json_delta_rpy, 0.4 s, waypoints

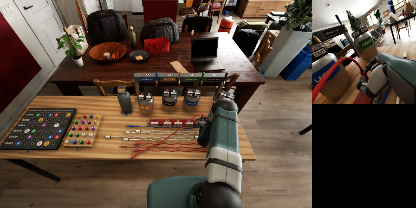R 633 -179 66, 88 30 -38, 31 -95 -4, 3, tips 18 35 106, 18 59 108, 6 45 62. Base. Camera 18 172 949, 65 -1 -76, -1 -100 0

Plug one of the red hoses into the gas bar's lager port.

{"arm": {"position": {"x": 1.2, "y": 1.0, "z": -11.4}, "rotation": {"roll": -2.4, "pitch": 2.3, "yaw": 1.0}, "grip": 0.00, "thumb": {"thumb_x": 1.5, "thumb_y": 11.4, "thumb_z": -5.2}, "index": {"index_x": 2.4, "index_y": -12.1, "index_z": -6.9}, "middle": {"middle_x": 0.0, "middle_y": 0.0, "middle_z": -0.1}}}
